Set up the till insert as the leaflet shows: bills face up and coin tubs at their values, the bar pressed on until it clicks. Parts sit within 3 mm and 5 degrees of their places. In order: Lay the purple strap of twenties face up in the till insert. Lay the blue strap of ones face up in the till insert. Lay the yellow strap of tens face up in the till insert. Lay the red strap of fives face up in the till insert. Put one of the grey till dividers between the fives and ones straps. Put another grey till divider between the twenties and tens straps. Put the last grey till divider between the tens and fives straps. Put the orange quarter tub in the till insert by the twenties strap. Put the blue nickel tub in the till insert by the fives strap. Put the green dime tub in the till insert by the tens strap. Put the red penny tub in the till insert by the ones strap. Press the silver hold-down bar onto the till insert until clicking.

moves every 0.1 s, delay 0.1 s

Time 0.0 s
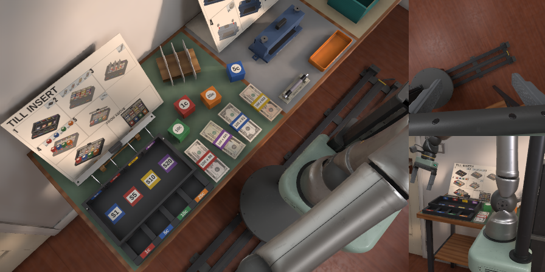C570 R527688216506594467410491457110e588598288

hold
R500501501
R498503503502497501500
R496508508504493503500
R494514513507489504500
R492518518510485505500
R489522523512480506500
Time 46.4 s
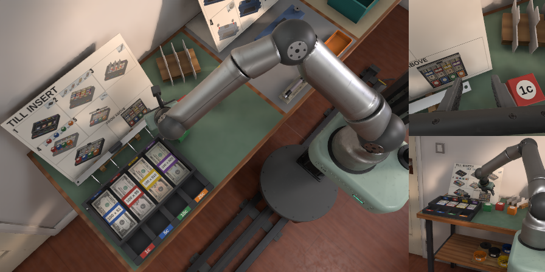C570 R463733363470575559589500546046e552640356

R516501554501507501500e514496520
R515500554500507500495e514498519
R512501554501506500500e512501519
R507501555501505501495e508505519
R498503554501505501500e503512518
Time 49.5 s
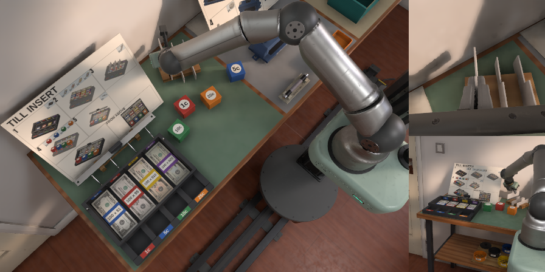C570 R465731413477574564595501533003e559644373

R522491457e511473485
R520498450500499499500e506478483
R512501447500498499500e500485482
R502502445500496500500e494492481
R492502445500495500500e488499481
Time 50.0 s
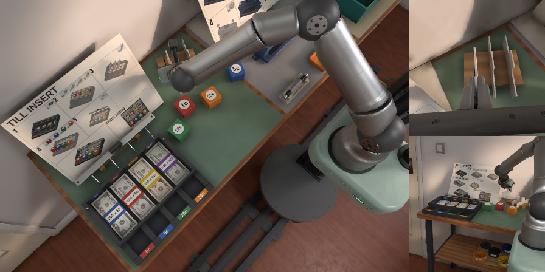C570 R474727388476574563594500535003e561634363

R484501447500495500500e484504481
R480501448500494499500e482507480
R478501448500493500500e481509479
R478501448500493500500e481510479
R478501448500494500500e481511478
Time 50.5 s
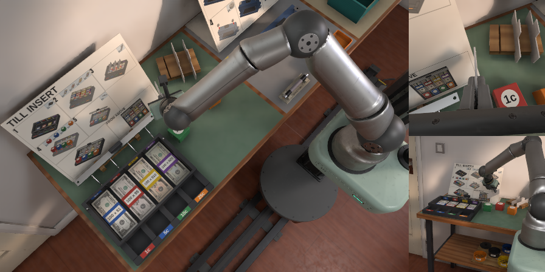C570 R464728359469573560589500546003e552637352

R478501448500494500500e481513477
R478501448500493501500e482513476
R479501448500493500500e483514474
R479501448500493500500e483515472
R478501448500494500500e484517471
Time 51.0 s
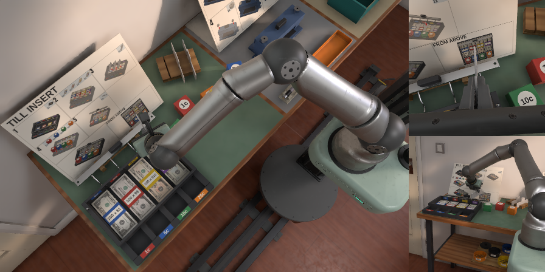C570 R452728330462574556583500556003e542645338

R478500449500494501500e485518470
R478501448500493501500e486520469
R479501448500493500500
R479500448500493500500
R478500449500494501500
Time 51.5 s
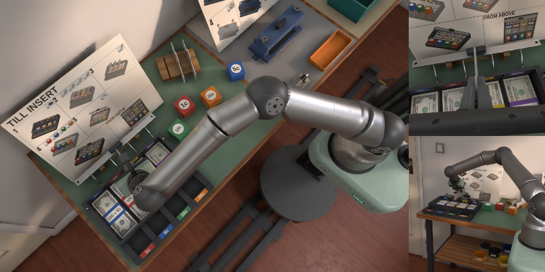C570 R441729304456574552576499565003e535654324

R481501455500495501500
R486501466500495500500e495521475
R492500480
R496500493
hold
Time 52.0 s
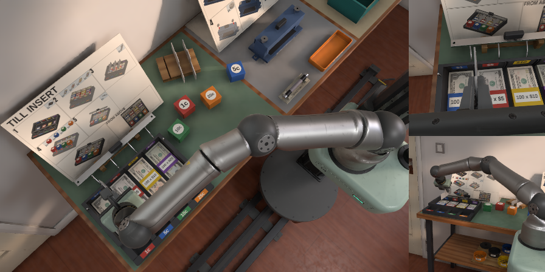C570 R432729283452574548570500571003e532666307

hold
hold
hold
R500506499498500499500
R500512499497500498500
R500515500497500497500
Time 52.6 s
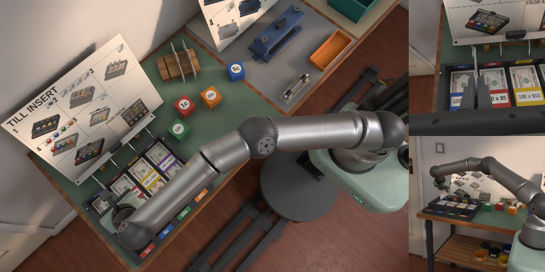C570 R432731283453575546570500571003e531667307

R499513501497500497500
R499511501498500498500
R500510500
R500508500
R499506500
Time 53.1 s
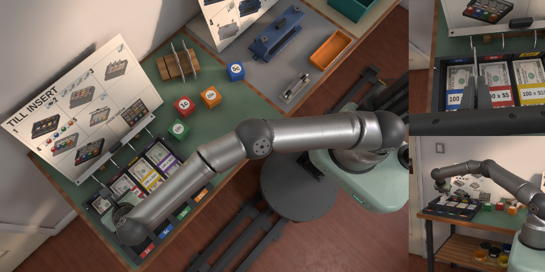C570 R432737283455578544570500571003e530670307

R499506500
R500507500501500501500
R501510499503499503500
R501513499504499504500
R501516499502500503500
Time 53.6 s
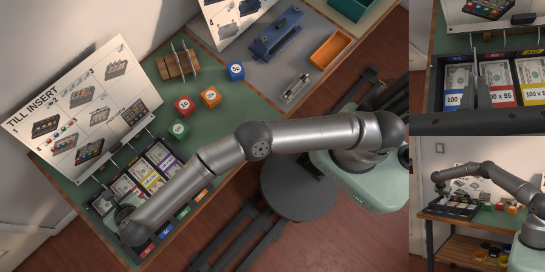C570 R432742283453575546570500572003e530672306

R500515499
R500511499
R500506499
R500503500
hold
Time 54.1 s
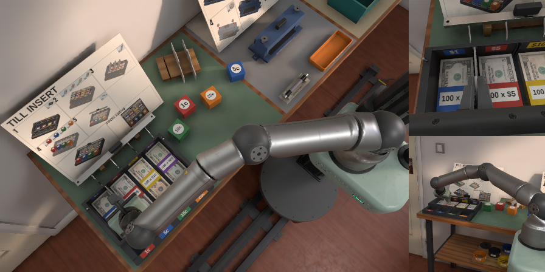C570 R432747283452574547570500572003e530675305

hold
hold
hold
R500500500501500500516
hold
R500500499500500500500
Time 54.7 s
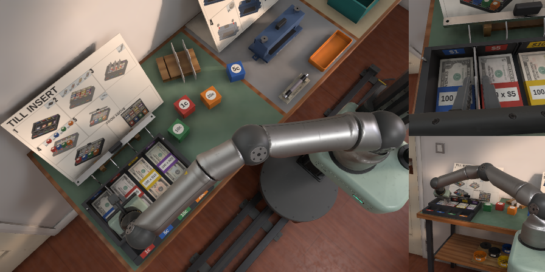C570 R432748283452574547570500572019e530675305

R500500500
R500493500e500498504
R500480500e501491504
R502469506e503481509
R506464515500502500500
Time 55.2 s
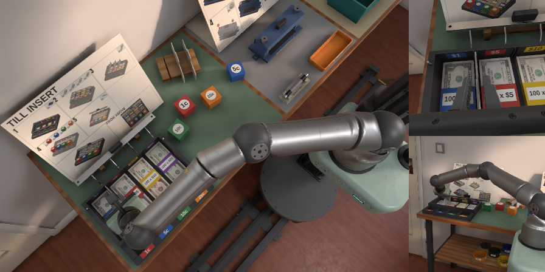C570 R432740283451574547570500572019e530670307

R510471529500503500500
R515486541500504500500
R519498549500506500500e508475538
R520501551500506500500e509478538
R520501550500505499500e511479535
